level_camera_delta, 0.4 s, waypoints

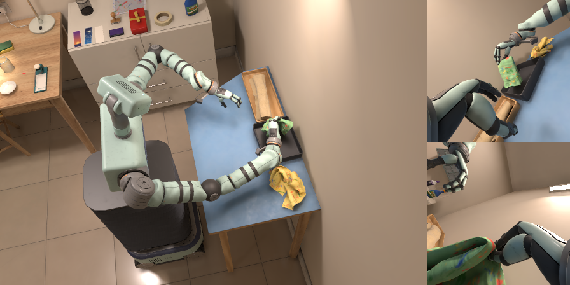R 156 1451 992, 36 48 80, -10 -83 54, 0, tips 12 29 106, 17 43 106, 3 41 106. L -44 1484 1112, 33 94 -8, -91 34 23, 58, tips 13 -4 104, 18 -74 105, 3 -74 105. Base. Camera 1616, -7 85 52, 100 9 0

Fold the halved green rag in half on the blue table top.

R497472517511500502500t501515495i499491497m501495497 L500499500500500500499t499500500i500500500m500500500 B500500500
